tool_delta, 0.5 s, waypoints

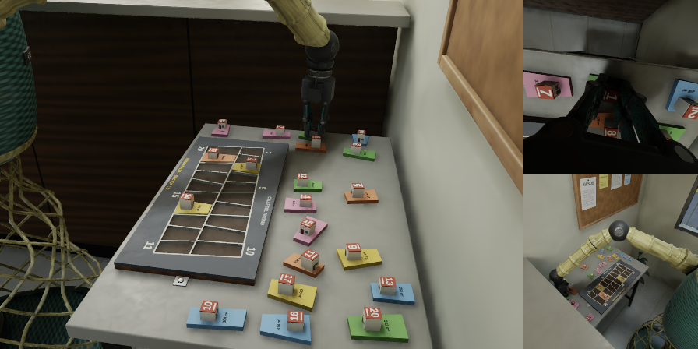R 157 511 1178, -1 100 -1, 95 1 -33, 23. Base. Camera 541, 1 49 87, 100 -1 0

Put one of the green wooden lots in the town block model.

R462474452500500495477 B500500500
